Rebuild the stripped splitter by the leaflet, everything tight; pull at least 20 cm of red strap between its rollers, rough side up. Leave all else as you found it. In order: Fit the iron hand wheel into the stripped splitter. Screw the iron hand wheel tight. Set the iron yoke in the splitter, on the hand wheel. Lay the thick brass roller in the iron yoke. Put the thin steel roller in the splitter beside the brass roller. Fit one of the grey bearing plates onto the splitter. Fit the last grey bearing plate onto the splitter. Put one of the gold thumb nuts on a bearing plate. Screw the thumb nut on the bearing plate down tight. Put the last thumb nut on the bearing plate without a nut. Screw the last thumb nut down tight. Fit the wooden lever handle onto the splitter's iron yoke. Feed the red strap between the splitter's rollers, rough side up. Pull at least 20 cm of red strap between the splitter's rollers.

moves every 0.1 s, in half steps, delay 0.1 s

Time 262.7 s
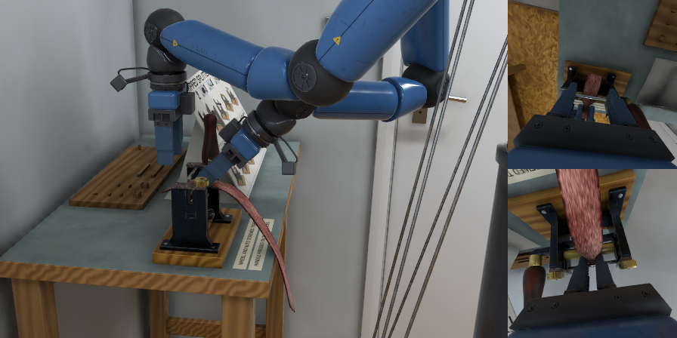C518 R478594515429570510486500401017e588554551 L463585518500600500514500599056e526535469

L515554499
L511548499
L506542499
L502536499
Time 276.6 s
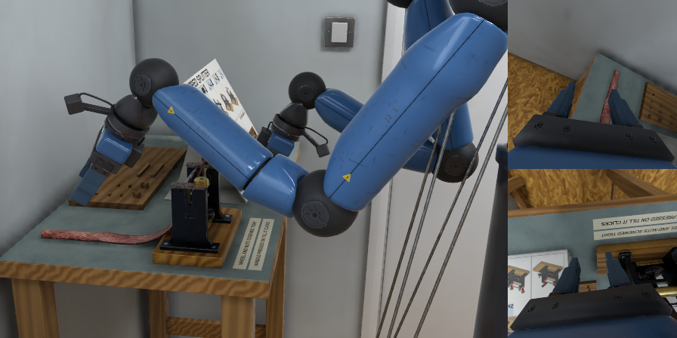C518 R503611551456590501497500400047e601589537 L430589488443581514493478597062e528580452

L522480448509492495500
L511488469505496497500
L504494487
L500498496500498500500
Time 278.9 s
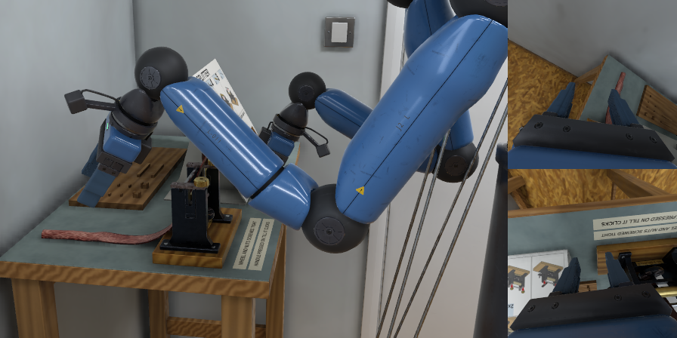C518 R503611551456590501497500400047e601589537 L436584475445582517486471595062e530583446

done
